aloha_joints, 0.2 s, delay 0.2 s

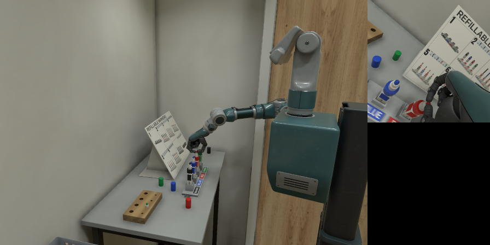R joints 80 77 -87 111 69 -51 26, 522 -294 129, -1 -2 -100, 97 25 -2, 0, tips 18 36 104, 21 55 107, 7 45 63, -10 43 56, -22 42 51. Torso joints 678. Base. Camera 1 799 617, 46 -85 -26, -88 -48 1
[1.392, 1.346, -1.524, 1.945, 1.210, -0.889, 0.454, 0.00, 0.018, 0.036, 0.104, 0.021, 0.055, 0.107, 0.007, 0.045, 0.063, -0.010, 0.043, 0.056, -0.022, 0.042, 0.051, 0.678, 0.000, 0.000, 0.000]

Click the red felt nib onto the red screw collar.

[1.395, 1.347, -1.521, 1.952, 1.209, -0.905, 0.456, 0.06, 0.018, 0.030, 0.106, 0.021, 0.061, 0.108, 0.007, 0.045, 0.064, -0.010, 0.042, 0.056, -0.022, 0.042, 0.051, 0.678, 0.000, 0.000, 0.000]
